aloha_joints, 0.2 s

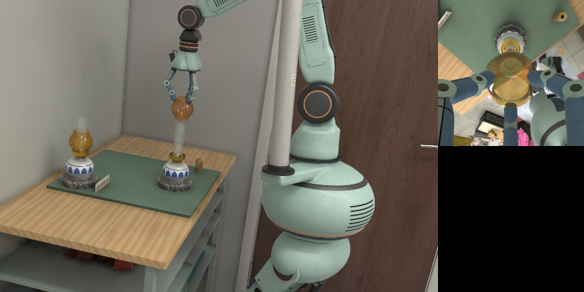R joints -36 7 112 -4 55 162, 333 238 314, 0 0 -100, -56 -83 0, 44, tips 0 -30 146, 26 15 146, -27 15 146. Torso joints 302. Base. Camera -903 1182 640, 71 -64 -29, -64 -76 12
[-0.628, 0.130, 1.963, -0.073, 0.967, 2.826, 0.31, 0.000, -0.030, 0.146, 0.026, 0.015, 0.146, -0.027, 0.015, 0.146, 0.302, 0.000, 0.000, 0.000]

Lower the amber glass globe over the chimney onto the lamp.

[-0.626, 0.140, 1.966, -0.073, 0.956, 2.826, 0.21, 0.000, -0.015, 0.141, 0.006, 0.003, 0.137, -0.007, 0.003, 0.137, 0.302, 0.000, 0.000, 0.000]
